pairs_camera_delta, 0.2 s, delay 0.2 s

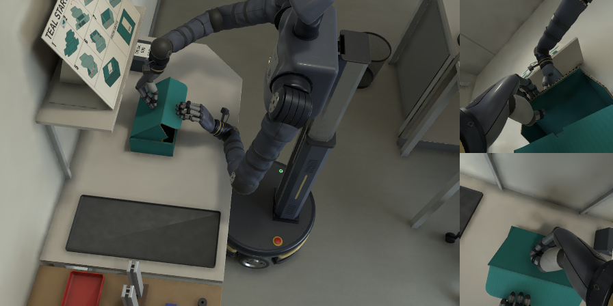R -277 -178 1705, 26 82 51, -91 4 41, 0, tips 15 43 123, 22 52 126, 5 49 125, -12 53 121, -27 53 109. L -185 -152 1736, -100 -7 -4, -7 54 84, 34, tips 15 -25 124, 20 -74 124, 4 -74 125, -13 -71 121, -28 -72 109. Base. Camera 1531, 10 -54 -83

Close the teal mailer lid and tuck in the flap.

R: position x=+6 y=+3 z=+5 thumb thumb_x=+0 thumb_y=+1 thumb_z=+0 index index_x=-1 index_y=-3 index_z=-1 middle middle_x=+0 middle_y=+0 middle_z=+0 ring ring_x=+0 ring_y=+0 ring_z=+0 little little_x=+0 little_y=-1 little_z=-1 | L: position x=-5 y=+11 z=+16 rotation rx=-0.6 ry=+11.1 rz=-7.3 grip=-2 thumb thumb_x=+0 thumb_y=+0 thumb_z=+0 index index_x=+1 index_y=+2 index_z=+1 middle middle_x=-1 middle_y=+4 middle_z=+0 ring ring_x=+0 ring_y=+1 ring_z=+0 little little_x=+0 little_y=+1 little_z=+0 | base forward=+0 left=+0 turn_left=+0.0
